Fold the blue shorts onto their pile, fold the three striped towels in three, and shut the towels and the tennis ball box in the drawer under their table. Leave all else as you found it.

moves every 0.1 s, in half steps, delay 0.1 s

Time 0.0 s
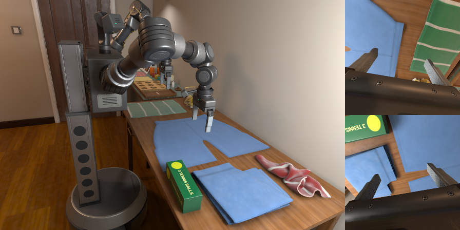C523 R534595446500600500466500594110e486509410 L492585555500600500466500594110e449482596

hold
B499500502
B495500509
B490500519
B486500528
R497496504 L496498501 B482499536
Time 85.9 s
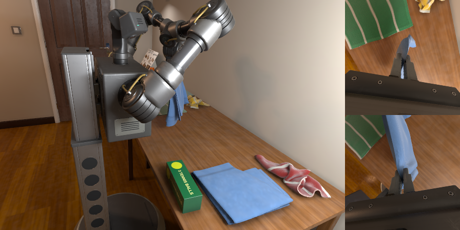C523 R501572514508591540598500480006e535491440 L511572562506595530598500480007e462485576

B459500500
B473500500
hold
B500500495
B505500486
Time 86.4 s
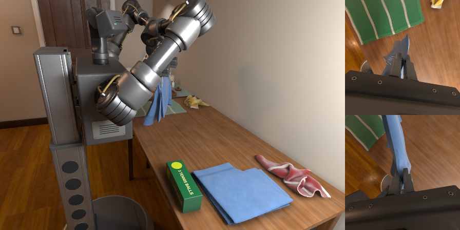C523 R488572508508591540598500480006e518491433 L497572556507595530598500480007e446485569

B507500475
L499496496 B509500465
R497496493 B511500456
B513499448
B515499441
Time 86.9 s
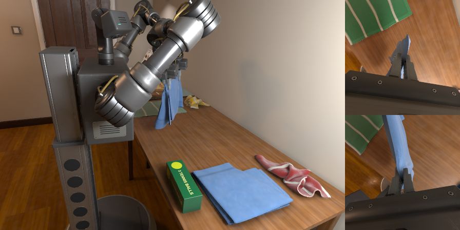C523 R500572499514591538594500466006e519491420 L516572546511595529594500466007e467485566

L504500499 B517499435
B519499431
R499498496 B520499425
B520498422
L500500498 B520498421
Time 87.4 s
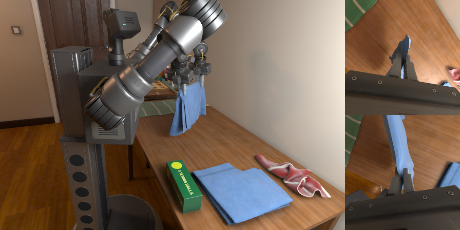C523 R519573478524591533581500442006e516491397 L548573518518595525581500442007e505485551

B521498423
B520498424
B520498425
B519499429
B517499434
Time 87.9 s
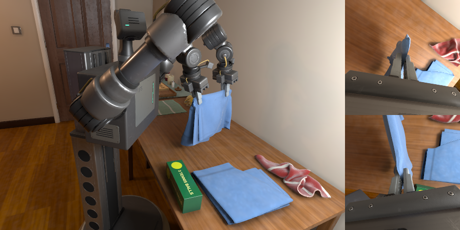C523 R531573453531591526563500423006e508491378 L570573484524595519563500423007e534485530

B515499440
B514499446
R498498502 B512499454
B510499463
L499498504 B508499472
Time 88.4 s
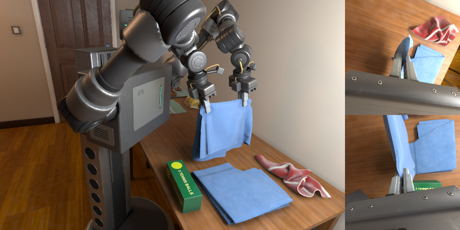C523 R536573430536591519545500411006e495491361 L580573452527595514545500411007e558485501

B505499482
R499498504 B502499491
hold
hold
L500500502
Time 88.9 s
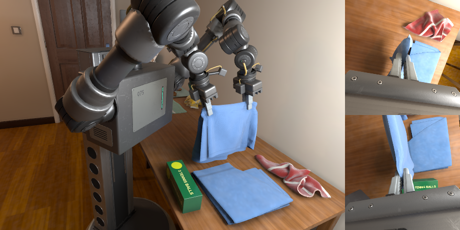C523 R537573427537591517542500409006e493491359 L581573448528595513542500409007e561485497

L500500500
R498500500
hold
hold
hold
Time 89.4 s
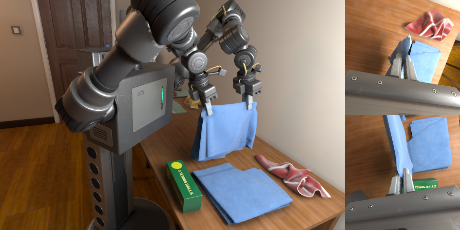C523 R537573427537591517542500409006e493491359 L581573448528595513542500409007e561485497

hold
B500500500
hold
hold
hold
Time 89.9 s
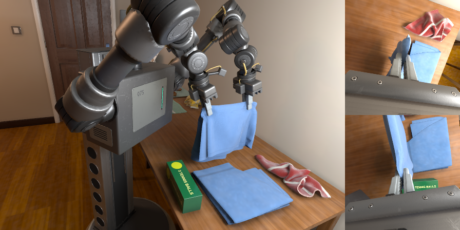C523 R537573427537591517542500409006e493491359 L581573448528595513542500409007e561485497

hold
hold
hold
hold
hold
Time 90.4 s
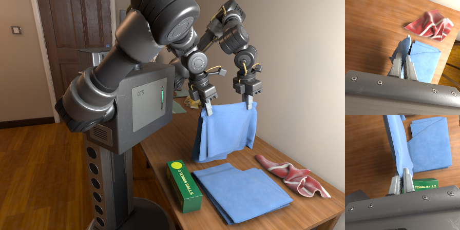C523 R537573427537591517542500409006e493491359 L582573448528595513542500409007e561485497

hold
hold
hold
hold
hold
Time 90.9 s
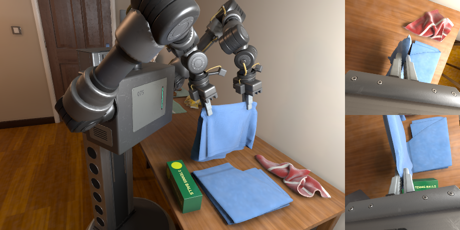C523 R537573427537591517542500409006e493491359 L582573448528595513542500409007e561485497

hold
hold
hold
hold
hold
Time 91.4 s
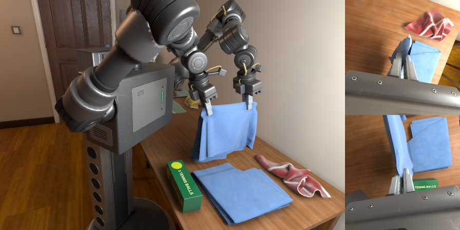C523 R537573427537591517542500409006e493491359 L582573448528595513542500409007e561485497

hold
hold
hold
hold
hold
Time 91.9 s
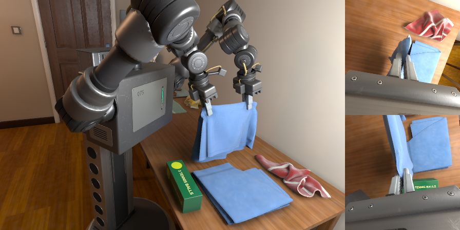C523 R537573427537591517542500409006e493491359 L582573448528595513542500409007e561485497

hold
R498514502 L498514500
R495530503 L498530500
R498544502500502500500 L500544500500502500500
R498554500 L500554500
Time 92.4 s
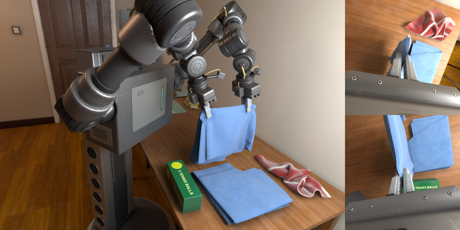C523 R536578428537591517541500409006e496493360 L581578448528595513541500409007e564487496

R501560496 L501562494
R504562488 L504562488
R507556481 L507554481e522526463
R510546473 L510546473
R514532464502502502500 L516532464502500500500
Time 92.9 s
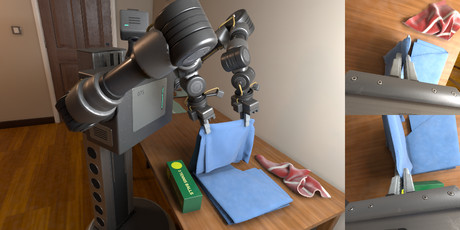C523 R538594424537591517541500409006e504503358 L583594444528595513541500409007e571495487

R520524455504502503500 L522524455504500501500
R525520445504500503500e492528440 L525518447504500501500
R526518441504500501500 L525518443504500501500
R525520445504500501500 L525520445504502503500
R522524449504500503500 L522524449504502503500
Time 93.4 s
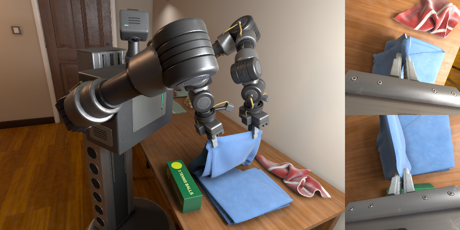C523 R544600410536591520541504409006e502512343 L589600430526595517541505409007e572502472

R522528453504500503500 L522528453504500501500
R522530453504500501500 L524530455504500501500
R522532455504500501500 L524532455504500501500
R522534455504502503500 L522534455504500501500
R519536457504502503500 L519536457504500501500
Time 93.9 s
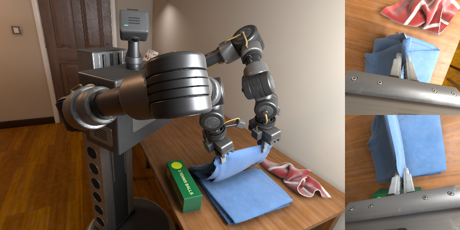C523 R549607399534591523541508409006e500521332 L594607419525595520541509409007e572509460

R519536457506500503500 L519536459e491536446
R519538459506500501500 L521538459504500503500
R519538459504500501500 L519538459504500503500
R519538460504500503500e490532476 L519538459504502501500
R519538460506500503500e489532478 L521540461504502501500
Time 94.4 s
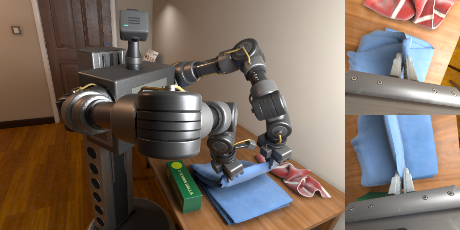C523 R554617388532591527541513410006e497532323 L599617408523594524541513410007e570520445

R518540462506502503500 L518540462504500503500e490566450
R516542462506502503500 L518542462506500503500
R516544464506500501500 L518546466506500501500
R516542466506500501500 L516544466506500501500
R513536472504500503500 L513534472504500501500
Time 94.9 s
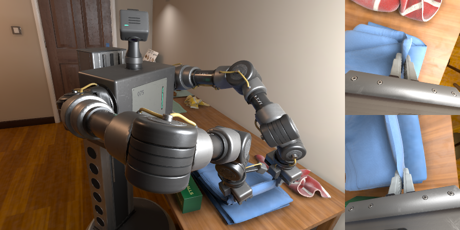C523 R559629378530590532540519410006e495542317 L604629398521593529540519410007e564537431

R509526479504500503500 L509524479
R504512490 L506514491
R500504498
hold
L502500498500500500500
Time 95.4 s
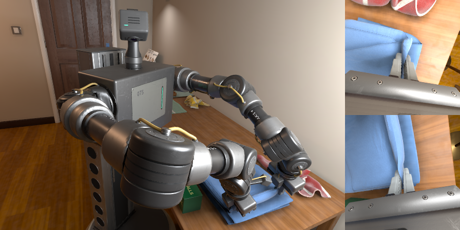C523 R560633374529589534540521411007e494547316 L605633394520593530540520411008e559549424

hold
hold
L502502500
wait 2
R503502496496500499504 L503500496498500500503e506508503
R503500494494500497515 L503498494496500497514e511502508
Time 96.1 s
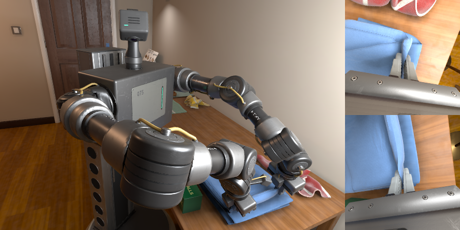C523 R560633374529589534540521411007e494547316 L605633394520593530540520411008e559550424

R503500492492502497500 L505500493494500497500e511492510
R503498494494500497515 L503498492494500497515
R503494494494500497500 L503496494494500497500
R503494494494500497500 L503494494494500497500
hold
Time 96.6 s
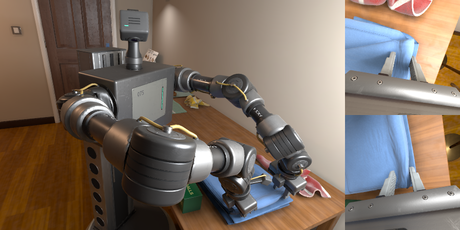C523 R561633372532590529540515410033e494545316 L606633392523594526541515410033e562547426

R500500500498500500500
hold
hold
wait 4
R500498502
hold
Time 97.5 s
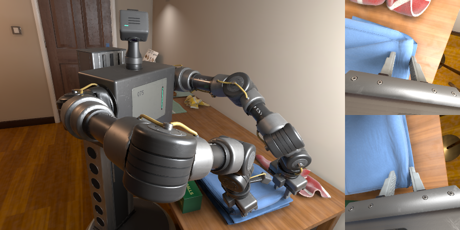C523 R561633372532591528540514410033e495545317 L606633392523594525541514410033e562547426

hold
hold
R506500487494500497504 L504500487495500495504
R512498474489500494507 L512498474489502490507
R519492459481500491500 L519492459484502485500
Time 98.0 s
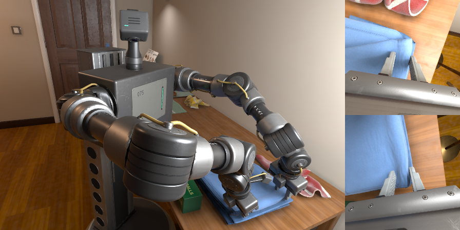C523 R562632369534591524541509409033e495544317 L607633389526594522541510409035e562547427

R522486451477500490500 L522484451481500483500
R518474462479500491500 L518474462483500483500e512486514
R509462479483500491500 L511464480484500487500e522474524
R503452496489500494500 L503452496489500492500
R497446508492500497505 L497444508492500497504
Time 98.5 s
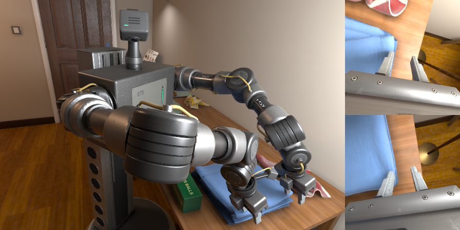C523 R566625361540591510541491409040e494536319 L611625382538592508541491409040e565541431

R492448515e496456513 L492448513
R491452519502500500509e494460511 L491454519502500502509
R490458525504500503500 L488458524503500505500
R487460530504500503504 L485458528503500507504
R482462536504500503500 L484460536
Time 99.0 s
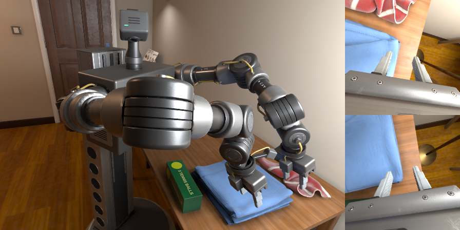C523 R563612367540591510541492409053e493526321 L608612387536593508541492409053e568530438

R481462540504500503500 L481464540503500505500e508454536
R484472534 L484472536e503460529
R488480526502500500500 L488480526502500502500e500468522
R492492513 L494492513e500482512
R497498504502500500503 L499498504502500502503
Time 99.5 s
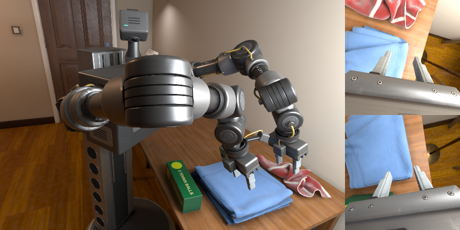C523 R560606375539591512541494409053e493522324 L605606395534594509541494409053e570521444

L500500500
L500500500500500500500
hold
hold
hold
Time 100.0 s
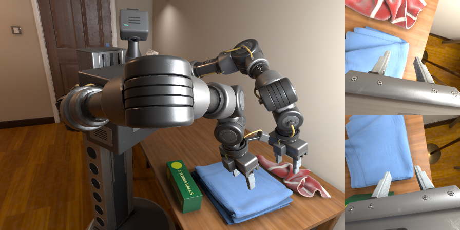C523 R560606375539591512541495409056e493521324 L605606395533594510541495409056e570521445

hold
R499492504500506500497 L509490520502500498496
R499482508502514502500 L519480544505500497492
R500472514504522503500 L531470570507500493500
R503468517506528501489 L538468587510500491488
R506470511506530501500 L541474594511500492500
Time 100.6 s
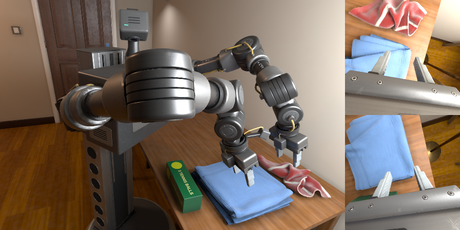C523 R560601377540591510530497405046e494518327 L610601405537592513541497409056e573515454

R509474508504530503500 L542486592509498493486
R517478505502532500500 L540492592507498493500e520482566
R525480506500532500497 L539498596505500493493e519484572
R531482507500532500500 L539498598503500494500e520488576
R536482506500532500500 L537500595503500494500
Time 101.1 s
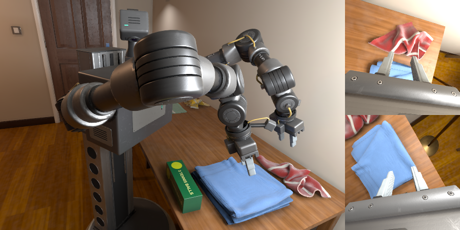C523 R564595378540591501501500400041e498513336 L622598430543588519541500409041e579511472

R534488503500526500500 L528500576
R526494502500520500500 L520500554503500496500
R512498498 L510500526
L503500509
L500498500
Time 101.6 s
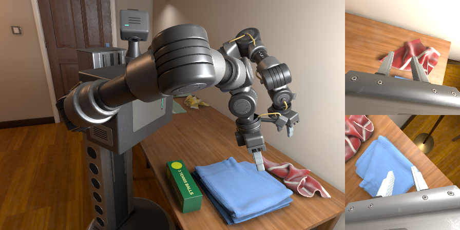C523 R571593379540592493483500401041e502512342 L628598445546587520541500409041e582511483

R500500500
R500502498500502500500 L498500500
R503508484500510500500 L493508503500508502500
R503518466500518500500 L489518506499516504500
R504530448500526502500 L484526512501526504500
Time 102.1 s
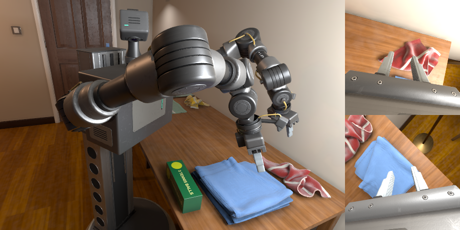C523 R571594377539591492478500402041e503514341 L627599446546587519537500407041e583511485

R506536436502532502500e504520487 L477534515501532506500
R508540428502536502500 L475536516499534508500
R508540426502536502500 L473538518499534508500
R506540428502536502500 L473536516499534506500e517534559
R506540428502538502500 L473538516501534506500e517538559
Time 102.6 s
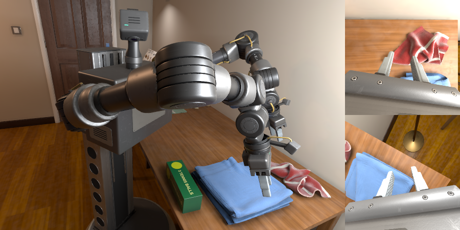C523 R572604359533593482450501413041e504521336 L621608450544589506509502400041e586516499

R506540428500538502500 L473538516501534508500e515540559
R505538430500536502500 L473536516501534508500e512544561
R505540430502536502500 L473536518499534508500e508544560
R505540430502536502500 L473536518499534508500e506544560
R505540430500536502500 L473536516499534506500e504548559
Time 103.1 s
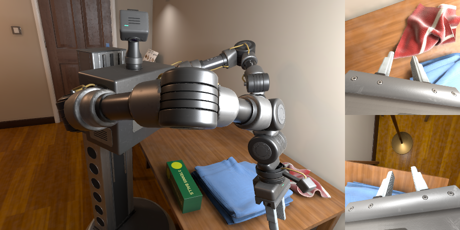C523 R573614342524593474426501433041e506528334 L615617454539592494480502402041e589525511

R505538434500534502500 L475534516499534506500e500542553
R503530444500528500500 L477530515501528506500e499534542
R502520460500520500500 L484520510499518504500e498520526
R500512478500512500500 L489510504500510502500e498508512
Le499502504
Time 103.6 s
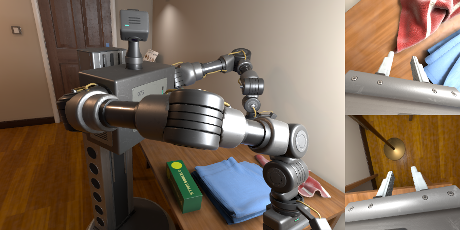C523 R574624325514594469410500457041e509537334 L608626458531594484454500411041e590535524

L500498500
hold
hold
L500500498
R502500502 B500500502
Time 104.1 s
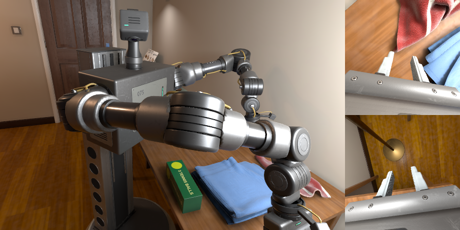C523 R574624325514594469409500458041e509537334 L608626458531594484453500412041e590535524

R503500505 L498500498 B501500504
R505500507500498500500 L498500498500502500500 B501500505
R507500505 L499500494 B501500506
R505500505 L497500491 B502500507
R505498505 L496500489500502500500 B502500509
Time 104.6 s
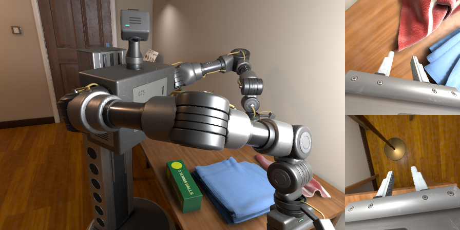C523 R578624328515594469410500456041e511538336 L608626459531594484454500411041e589535525

R505500505500498500500 L496500487500504500500 B502500510
R505500507 L496500485500504500500 B503500511
L497500481500504500500 B503500512
R503500505 L496500477500504500500 B503500513
R503500505500498500500 L494500475500504500500 B503500514
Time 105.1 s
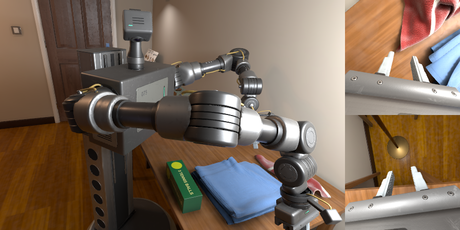C523 R586624334517594470413500451041e520538340 L608626461531594484455500411041e588535526

R505500505 L494498475500506500500 B503500516
R505500505 L496500473500506500500 B504500517
R503500507 L497500471500506500500 B504500517
R503500505 L495500467500506500500 B504500518
R503500505 L494500465500508500500 B504500520
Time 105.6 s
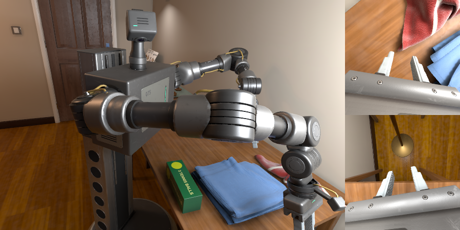C523 R596624344519594471417500444041e529538345 L608626462531594485456500410041e587534527

R501498504500498500500 L494498465500508500500 B505500520
R501500504 L494500463500508500500 B505500520
R502500502 L494500461500508500500e508492465 B505500521
R502500502 L495500459500508500500e508492465 B505500522
R501498504 L495498459500508500500e508494465 B505500523
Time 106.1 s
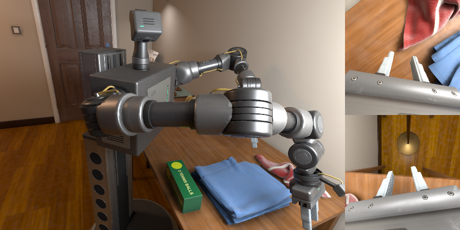C523 R608624355521594473422500437041e541538351 L608626463531594485456500410041e586533527

R503500505 L493500458500510500500e508498465 B505500523
L493500456500510500500 B505500523
R500500502500498500500 L494500452500510500500 B505500524
R500500502 L494498452500510500500 B505500524
L494498452498510500500 B506500524
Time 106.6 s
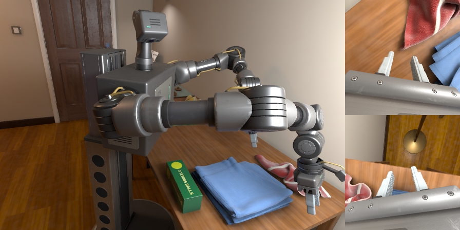C523 R619624369524594475429500430041e552538359 L608626463531594486456501410041e583533528

L494500452498510500500 B506500525
R502500502 L496502453500510500500 B506500525
L494500450500510500500 B505500525
L492498448500510500500 B505500524
L494498450500510500500e507494457 B505500524
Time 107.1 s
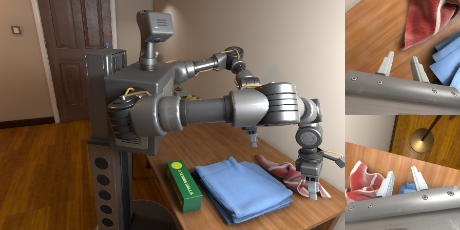C523 R628624383526594478435500424041e561538366 L608626464531594485457500410041e582533528

R498498498 L494500450500510500500 B506500524
R500500498 L494500452500510500500 B506500524
L496500453500510500500 B505500523
R498500500 L496500453500510500500 B505500523
R496498497 L494498452500510500500 B505500522
